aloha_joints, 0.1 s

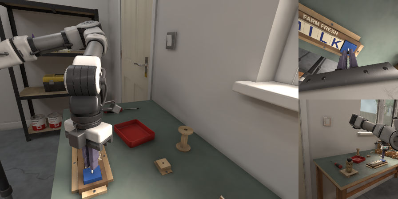R joints -9 107 102 117 79 72 -145, 535 -318 864, 0 1 -100, 66 -75 -1, 8. Torso joints 612. Base. Camera 527 -677 1170, 40 85 -34, 91 -41 5
[-0.163, 1.874, 1.778, 2.044, 1.381, 1.262, -2.534, 0.07, 0.612, 0.000, 0.000, 0.000]

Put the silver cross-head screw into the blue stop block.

[-0.153, 1.860, 1.801, 2.040, 1.402, 1.248, -2.541, 0.00, 0.612, 0.000, 0.000, 0.000]
